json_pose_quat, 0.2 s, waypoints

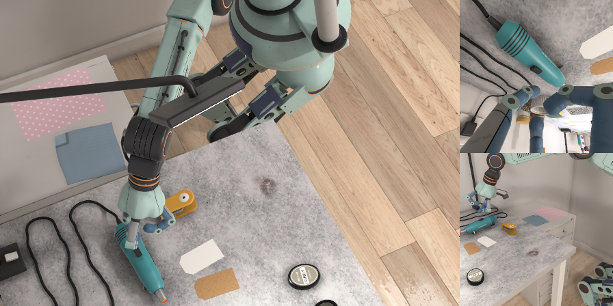R 522 555 102, 31 30 -90, -45 88 14, 11, tips 0 -2 148, 17 9 108, -16 10 108. Camera 608 1210 1453, -22 -48 -85, -91 42 -1
{"arm": {"position": [0.522, 0.555, 0.102], "rotation": [0.190, -0.211, 0.952, 0.117], "gripper": 0.011, "thumb": [0.000, -0.002, 0.148], "index": [0.017, 0.009, 0.108], "middle": [-0.016, 0.010, 0.108]}}

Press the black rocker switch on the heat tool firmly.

{"arm": {"position": [0.512, 0.545, 0.136], "rotation": [0.190, -0.211, 0.952, 0.116], "gripper": 0.010, "thumb": [0.000, -0.001, 0.147], "middle": [-0.017, 0.010, 0.108]}}
